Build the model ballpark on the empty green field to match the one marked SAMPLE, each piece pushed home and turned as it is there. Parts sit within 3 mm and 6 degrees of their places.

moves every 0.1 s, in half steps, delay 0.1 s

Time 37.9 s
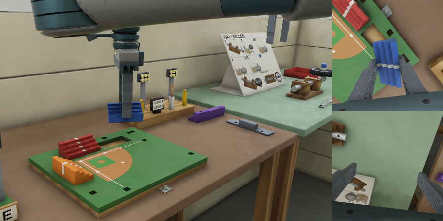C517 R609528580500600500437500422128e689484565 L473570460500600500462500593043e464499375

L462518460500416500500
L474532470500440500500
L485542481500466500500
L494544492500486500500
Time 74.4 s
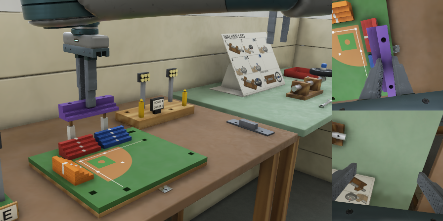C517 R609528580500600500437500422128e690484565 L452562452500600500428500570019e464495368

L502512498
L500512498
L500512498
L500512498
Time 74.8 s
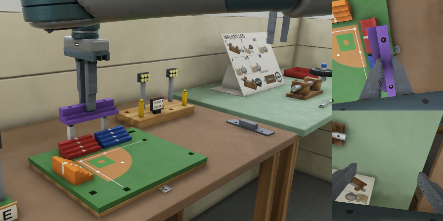C517 R609528580500600500437500422128e690484565 L452564452500600500428501570019e464496368

L500512498
L500514498
L502514498
L502514498
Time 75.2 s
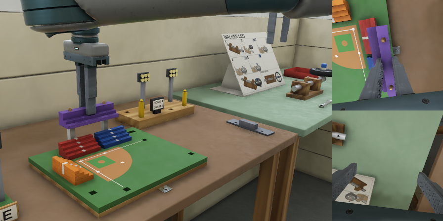C517 R609528580500600500437500422128e690484565 L452566453500600500428500570019e464497368

L502512498
L502514496
L500498498
hold
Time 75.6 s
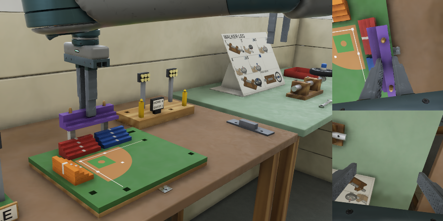C517 R609528580500600500437500422128e689484565 L452567453500600500428500570019e464497368

hold
hold
hold
hold
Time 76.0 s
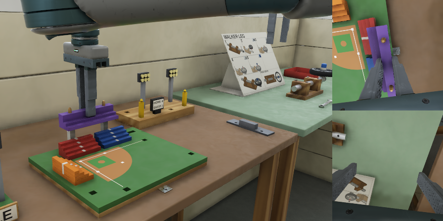C517 R609528580500600500437500422128e689484565 L452567453500600500428501570019e464497368

L502500496502500500510
L502500498502500500509
hold
L500490498
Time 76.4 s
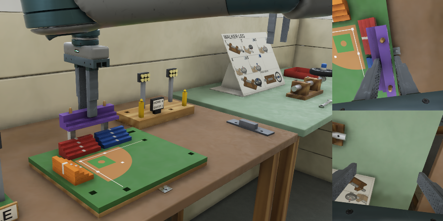C517 R609528580500600500437500422128e690484565 L452567453500600500428500570028e464497368

L500478498
L502452498
L506428498500502500500
L529418510500512500500
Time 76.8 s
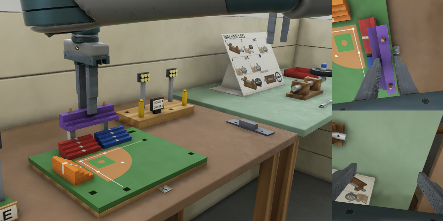C517 R609528580500600500437500422128e690484565 L452563453500600500428500570028e464495368

L567426526500526500500
L602448544500540500500
L621470553500548500508
L631488558500552500500
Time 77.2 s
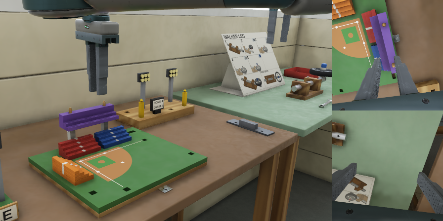C517 R609528580500600500437500422128e689484565 L463552457500600501440499580028e463491373

L633496556500552500500e503498578
L633498556500552500500
L633498556500552500500
L635498556500554498500
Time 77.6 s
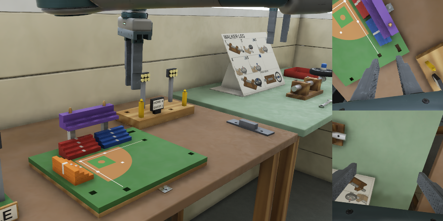C517 R609528580500600500437500422128e689484565 L485551467499600501466499594036e464491387

L635498556500554498500
L633498556500552498500
L633498556500552500500
L633500556500552500500
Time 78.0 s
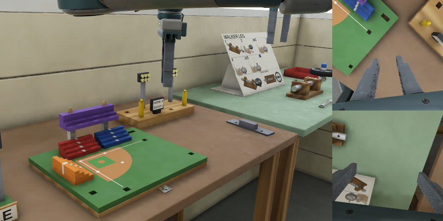C517 R609528581500600500437500422128e689484565 L507551477500600500496500600036e468491405

L635500556500554500500
L633504556500552498500
L633508556500552498500
L631518554500552498500e565508612
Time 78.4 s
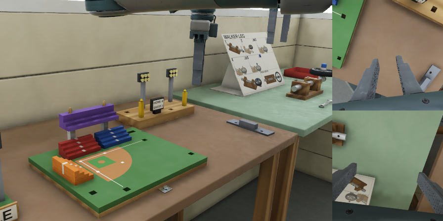C517 R609528581500600500437500422128e689484565 L529551487499600500527500596036e476492425

L629528554502552498500
L625540554502550500500
L621554551502548500500
L613570547502544500500
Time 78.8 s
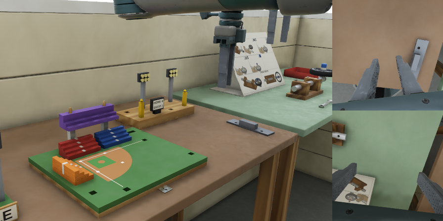C517 R609528580500600500437500422128e689484565 L550557497500600500554501584036e489495443

L604586542502540498500
L582594533502532498500
L559598524502524500500
L535584514502514500500
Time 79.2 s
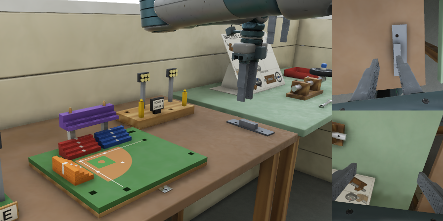C517 R609528581500600500437500422128e689484565 L567571504500600500571500570036e501504453

L520566505
L508540500
L502520498
hold
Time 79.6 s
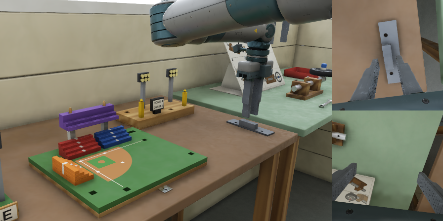C517 R609528580500600500437500422128e689484565 L570582505500600500574500567036e503510453

hold
hold
L498504500
L498512502500502500500
L498526502
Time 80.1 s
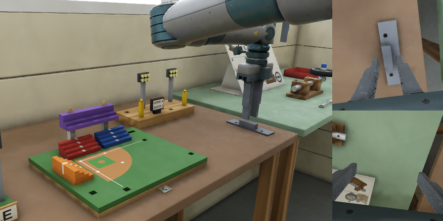C517 R609528580500600500437500422128e689484565 L570583506500600500574500567036e503510453

L500534500
L500534498
L500526498
L500516498
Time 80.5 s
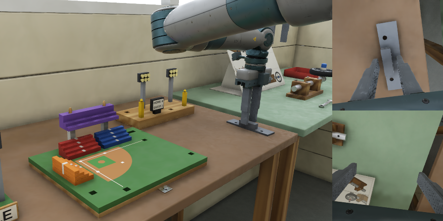C517 R609528581500600500437500422128e689484565 L570588506500600500575500566036e504513453

hold
hold
hold
L500498498500500500464
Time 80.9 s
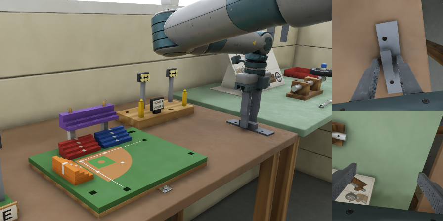C517 R609528580500600500437500422128e689484565 L570590506500600500575500566036e504514453

hold
hold
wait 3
L500484496
L498466494
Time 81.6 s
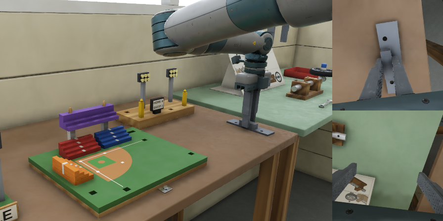C517 R609528580500600500437500422128e689484565 L570590506500600500575500566019e504514453

L494438492
L487416489500504500500
L467396482500512500500
L445386475500520500500
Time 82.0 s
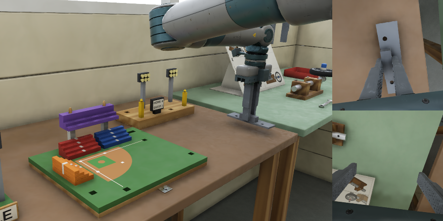C517 R609528580500600500437500422128e689484565 L569580505500600500576500566019e501507452

L426388463500528500500
L409396454498532500500
L397410450498538500500
L387422447498540500500
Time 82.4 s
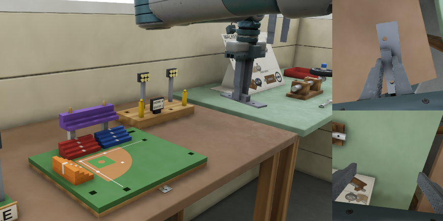C517 R609528580500600500437500422128e689484565 L556562500500600501585500553019e489495443

L381436443500544500500
L377446440500544500500
L373458438500546500500
L369468438500548502500
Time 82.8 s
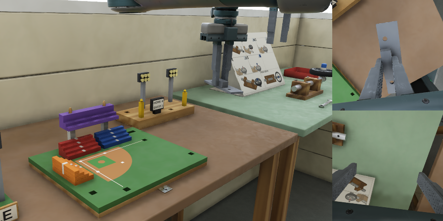C517 R609528580500600500437500422128e689484565 L536551491500600501595499530019e477488426

L369478438498548502500
L368484438500548502500
L368492438500548500500
L368496436500548500500
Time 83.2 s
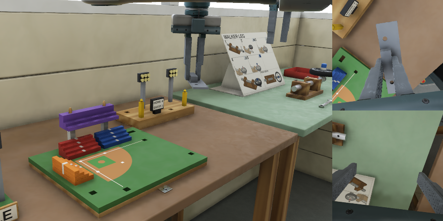C517 R609528580500600500437500422128e689484565 L514548481500600501600500503019e468487406

L368498436500548502500e474492396
L366498438500548502500
L366498438500550502500
L366498436500550500500
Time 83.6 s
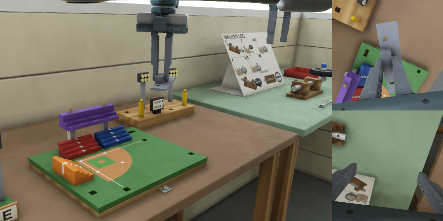C517 R609528580500600500437500422128e689484565 L492548471500600501597500475019e464486388

L368498436500550502500
L368500436500548502500
L369504438500548502500
L375508440500546502500
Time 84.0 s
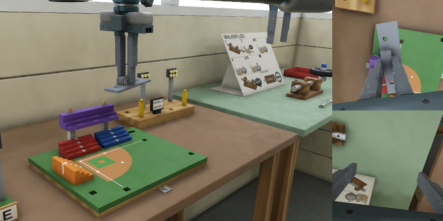C517 R609528580500600500437500422128e689484565 L470548461500600500586500449019e463486374

L397516450500538502500
L422524461500528502500
L455530477500516502500
L479530489
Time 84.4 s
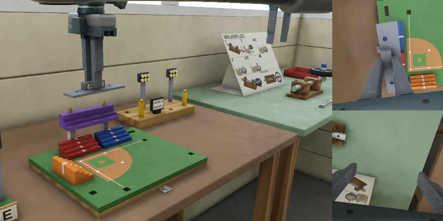C517 R609528580500600500437500422128e689484565 L453551453500600500573500432019e463488368

L494524496e500504504
L500516498
hold
hold
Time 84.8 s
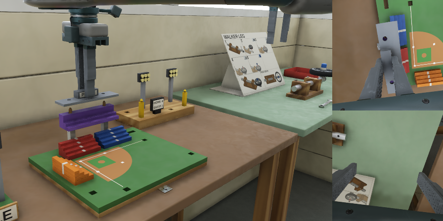C517 R609528580500600500437500422128e689484565 L451555453500600500572500431019e463488368

hold
hold
L502502498500502500500
L502506498
L502510498
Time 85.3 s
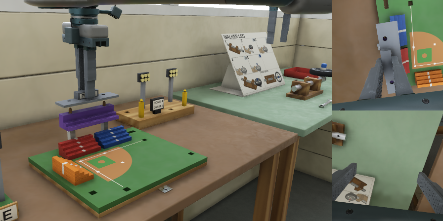C517 R609528580500600500437500422128e689484565 L451556453500600500572500430019e463489368

L502512498500502500500
L502512498
L502512498
L500512498
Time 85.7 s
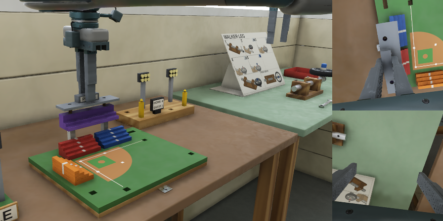C517 R609528580500600500437500422128e689484565 L452558453500600500571500430019e463490368

L500514498
L500514498
L502514498
L502512498
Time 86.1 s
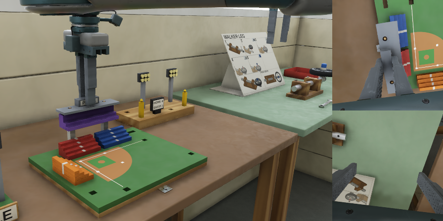C517 R609528580500600500437500422128e689484565 L452560453500600500571500430019e463491368

L500512498
L500512498
L500514496
hold
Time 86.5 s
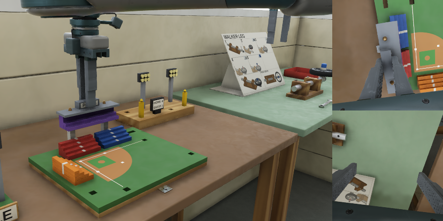C517 R609528580500600500437500422128e689484565 L452561453500600500571500430019e463492368

L500500498
hold
hold
L500500496
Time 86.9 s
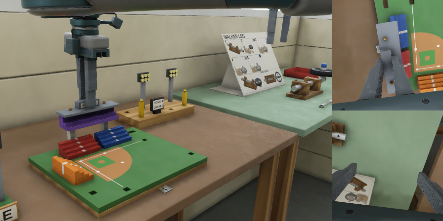C517 R609529581500600500437500422128e689485565 L451561453500600500571500430019e463492369

hold
hold
hold
L500500498500500500510
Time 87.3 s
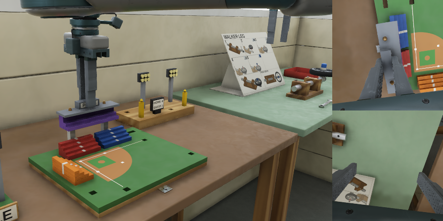C517 R609528580500600500437500422128e689485565 L452561453500600500571500430019e463492368

L500500498500500500509
hold
hold
L502492496
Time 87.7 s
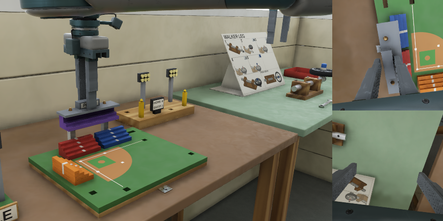C517 R609528580500600500437500422128e689485565 L451562453500600500571500430028e463492368

L502482496
L500464498
L500442498
L511432513
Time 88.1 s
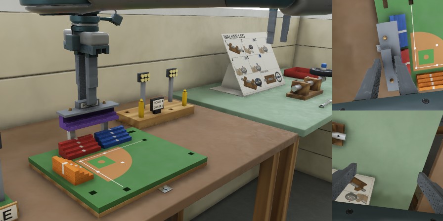C517 R609528580500600500437500422128e689484565 L451557453500600500571500430028e463490368

L534436542
L554452573
L570472596
L576486605
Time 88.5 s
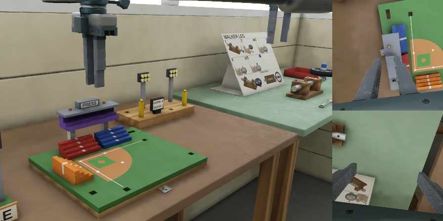C517 R609528580500600500437500422128e689485565 L458548463500600500571500430028e463486378

L578494607500498500500
L578496607
L578498607e521494613
L578500607
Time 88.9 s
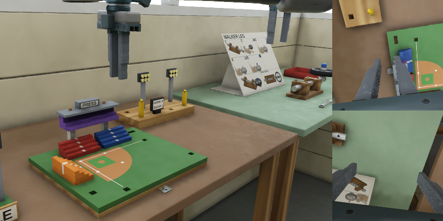C517 R609528580500600500437500422128e689485565 L471548481500600500572500430028e465486396

L578500607
L578504607
L578514605
L574532601
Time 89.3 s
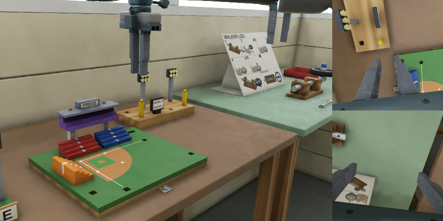C517 R609528581500600500437500422128e689485565 L484549500500600500572500430028e471485415

L567554592502498500500
L554570573
L537580548
L521574525
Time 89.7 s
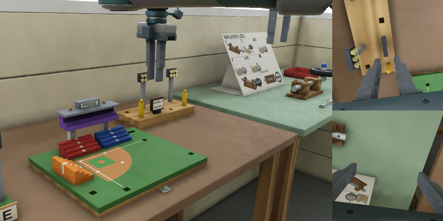C517 R609528581500600500437500422128e689485565 L494559513500600499572500431028e479491429

L509560509
L502540502
L502520498
hold
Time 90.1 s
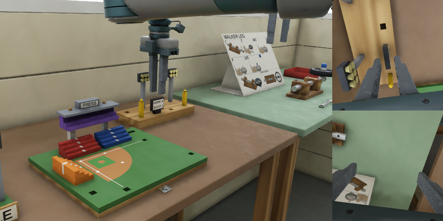C517 R609528580500600500437500422128e689485565 L495568515500600500572500431028e480496431

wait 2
L500498498
hold
L500502498
L500508500500502500500
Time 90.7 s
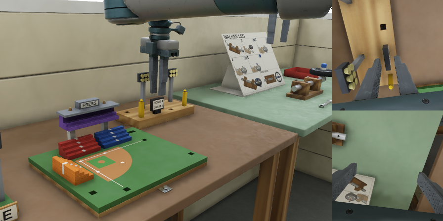C517 R609528580500600500437500422128e689485565 L495568515500600500572500431028e480496430

L500520500
L500532500
L500540500
L500542498
